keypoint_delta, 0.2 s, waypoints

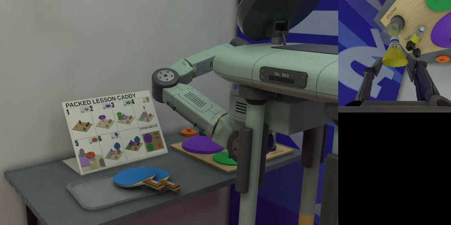R 358 347 1681, 34 77 53, -93 34 11, 60. Base. Camera 643, 0 26 97, 100 0 0

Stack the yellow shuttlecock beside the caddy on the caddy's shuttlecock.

R547512510490506503496478527 B500500500
